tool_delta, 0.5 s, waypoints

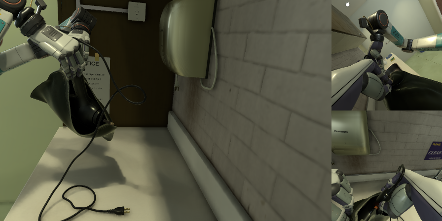R -251 107 720, 14 84 52, 95 3 -30, 23, tips 12 25 123, 25 62 123, 2 64 124, -12 54 120, -27 55 107. L -296 115 807, 5 95 -31, -14 32 94, 0, tips 14 -43 122, 22 -51 120, 4 -50 124, -13 -48 120, -28 -50 106. Camera 497, 2 28 96, 100 -8 0

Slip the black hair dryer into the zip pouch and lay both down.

R502493545518509501486t509546476i495476491m502483493r500500500l500500500 L500500500t508463475i497522488m502516491r500500499
